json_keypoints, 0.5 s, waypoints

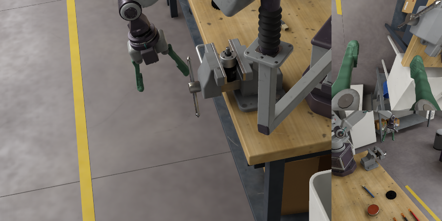R 347 321 1003, -16 -15 -98, -71 -67 22, 100. Camera -311 1087 1870, 47 -54 -70, -81 -57 -10
{"arm": {"points": [366.3, 339.5, 1120.3, 389.5, 361.4, 990.0, 304.3, 281.2, 1016.7]}}

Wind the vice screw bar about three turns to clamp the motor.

{"done": true}
